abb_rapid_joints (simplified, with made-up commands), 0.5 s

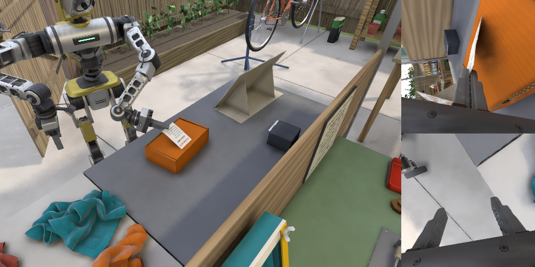R joints 100 52 -107 97 95 -80 -40, 467 -266 971, 0 0 -100, 99 -11 0, 68. L joints 79 -1 -114 61 35 -105 23, 581 138 935, 52 77 -37, -39 -17 -91, 0. Torso joints 448. Base. Camera 1420 -244 1659, -64 43 -64, 55 83 0
T_ROB_R: MoveAbsJ [99.7,52.2,-107.3,96.6,94.8,-79.8,-40.4], v10, fine, tool0;
T_ROB_R: g_MoveTo 67.6;
T_ROB_L: MoveAbsJ [79.0,-0.6,-113.7,61.0,34.9,-104.9,23.1], v10, fine, tool0;
T_ROB_L: g_MoveTo 0.2;
Set_torso [447.6];
Set_base [0.0,0.0,0.0];

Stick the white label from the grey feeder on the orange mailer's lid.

T_ROB_L: MoveAbsJ [74.7,-2.6,-114.6,56.9,33.1,-103.2,24.7], v80, fine, tool0;
T_ROB_L: g_MoveTo 13.2;
Set_base [0.0,-0.1,0.0];
